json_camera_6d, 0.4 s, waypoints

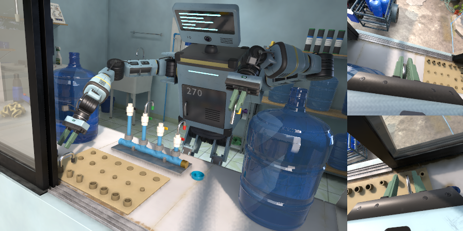R -475 124 1062, -40 85 -34, -86 -22 46, 36. L 196 -26 791, -41 84 -35, -87 -24 44, 11. Base. Camera 608, 10 -95 -29
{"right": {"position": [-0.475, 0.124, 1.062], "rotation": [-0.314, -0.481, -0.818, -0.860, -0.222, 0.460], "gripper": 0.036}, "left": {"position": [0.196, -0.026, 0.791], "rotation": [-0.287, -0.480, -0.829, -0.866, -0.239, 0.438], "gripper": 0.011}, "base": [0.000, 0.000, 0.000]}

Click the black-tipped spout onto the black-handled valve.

{"right": {"position": [-0.491, 0.174, 1.057], "rotation": [-0.299, -0.481, -0.824, -0.866, -0.225, 0.446], "gripper": 0.036}, "left": {"position": [0.196, -0.026, 0.791], "rotation": [-0.287, -0.480, -0.829, -0.866, -0.240, 0.439], "gripper": 0.000}, "base": [0.000, 0.000, 0.000]}
